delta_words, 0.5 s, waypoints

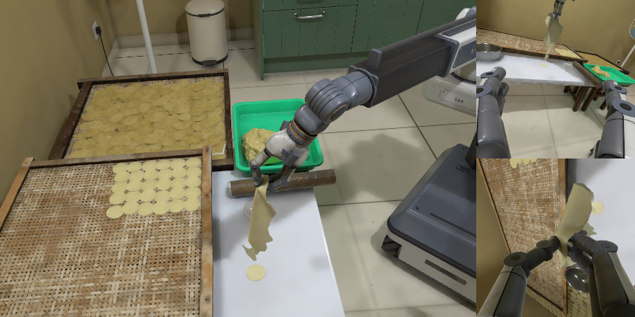R 12 671 682, -55 84 -2, 84 55 4, 0, tips 0 -1 144, 12 11 146, -12 11 147. L 580 784 592, -97 7 23, 21 -18 96, 126, tips 0 75 145, 12 -74 147, -12 -74 147. Camera 1010, -3 66 75, 100 5 0

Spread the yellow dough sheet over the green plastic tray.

R right 0t500505497i500497499m500492497 L right 0
